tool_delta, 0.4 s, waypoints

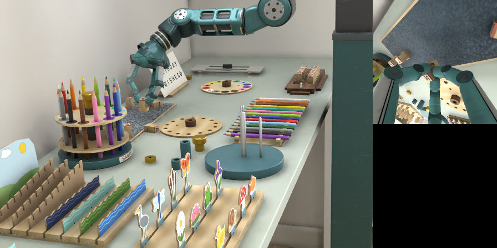R -139 454 1625, -21 88 -42, 96 27 10, 10, tips 0 -18 152, 4 3 151, -15 8 152. Base. Camera 515, -2 31 95, 100 6 0

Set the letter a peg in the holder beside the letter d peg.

R503506513506487508490t500507497i499499500m507492495 B500500499
